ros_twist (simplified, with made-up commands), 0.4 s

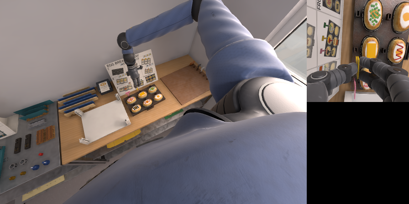R 693 -212 140, -9 0 -100, -100 -1 9, 0, tips 0 -11 176, 15 10 178, -15 11 177. Base. Head -31 60. Camera 115 -41 865, 42 -25 -87, -51 -86 0

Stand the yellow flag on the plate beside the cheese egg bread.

twist: {linear: {x: 0.001, y: -0.021, z: -0.010}, angular: {x: -0.01, y: -0.02, z: -0.04}}
gripper: {position: 0.000}
thumb: {thumb_x: 0.000, thumb_y: 0.000, thumb_z: 0.000}
index: {index_x: 0.000, index_y: 0.000, index_z: 0.000}
middle: {middle_x: 0.000, middle_y: 0.000, middle_z: 0.000}
cmd_vel: {linear: {x: 0.000, y: 0.000}, angular: {z: 0.000}}
head: {pan: 0.00, tilt: 0.00}
